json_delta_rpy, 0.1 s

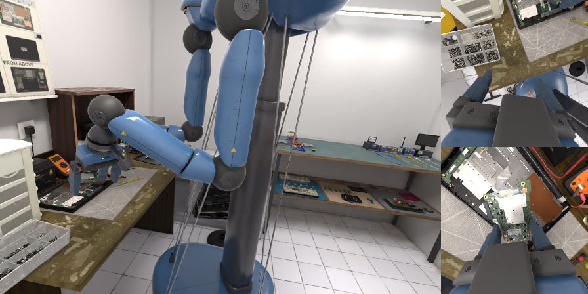R 463 -243 59, 29 -2 -96, 49 -85 17, 61. L 402 89 186, 21 -29 -93, -82 -57 0, 94. Base. Camera 273 712 491, -32 -90 -29, -95 31 10

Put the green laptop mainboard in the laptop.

{"right": {"position": {"x": 2.1, "y": -3.6, "z": 0.1}, "rotation": {"roll": 0.7, "pitch": 0.4, "yaw": -3.8}, "grip": 0.54}}
